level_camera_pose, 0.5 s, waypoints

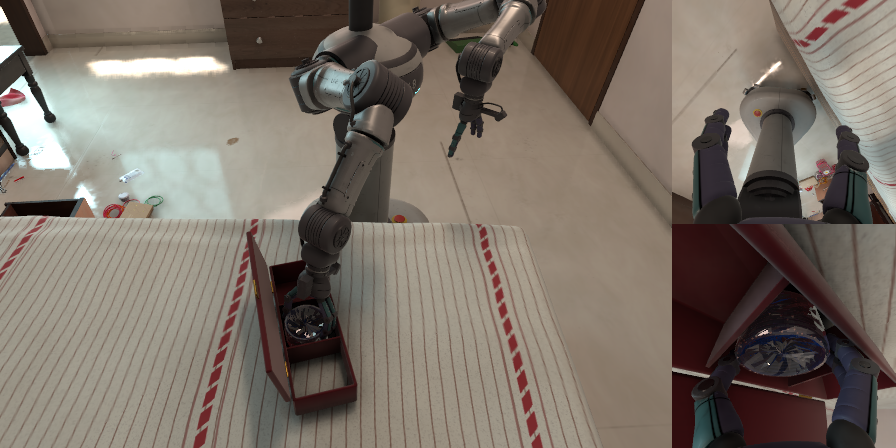R -62 645 436, -20 91 -36, 87 0 -49, 65, tips 0 -40 97, 8 37 97, -8 36 97. L 255 547 807, 0 100 0, -68 0 -74, 83, tips 0 50 96, 8 -49 97, -8 -49 97. Camera 688, -1 69 72, 100 2 0
R485661359480591464587500451065t500500500i500500500m500500500 L564637452500600500432500426083t500500500i500500500m500500500

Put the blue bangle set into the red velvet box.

R485659359480591464587500451071t500497500i500504500m500504500
